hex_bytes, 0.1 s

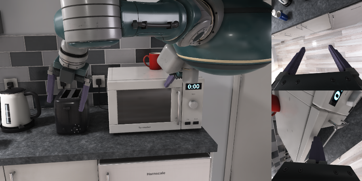R 148 300 1147, -32 75 58, 35 66 -66, 0. L -202 219 653, -29 89 34, 95 31 0, 80. Camera 1479, 0 27 96, 100 1 0

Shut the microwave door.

80C8018088138077FFFFF800800800800800800000
